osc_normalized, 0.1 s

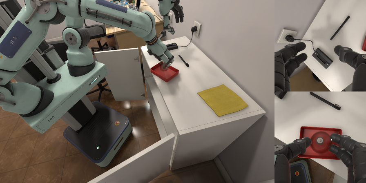R 519 417 900, 13 43 -89, 95 -31 0, 44, tips 0 -33 176, 15 33 178, -15 33 178. L 500 620 1017, 31 33 -89, -5 -93 -36, 68, tips 0 46 176, 15 -45 178, -15 -45 178. Camera 795 -165 1362, -45 49 -74, 83 55 -14

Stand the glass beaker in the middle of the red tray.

[0.001, -0.006, -0.046, 0.003, -0.011, -0.013, 0.63, 0.000, 0.000, 0.000, 0.000, 0.000, 0.000, 0.000, 0.000, 0.000, 0.000, 0.000, 0.000, 0.000, 0.000, 0.000, 0.09, 0.000, 0.000, 0.000, 0.000, 0.000, 0.000, 0.000, 0.000, 0.000]
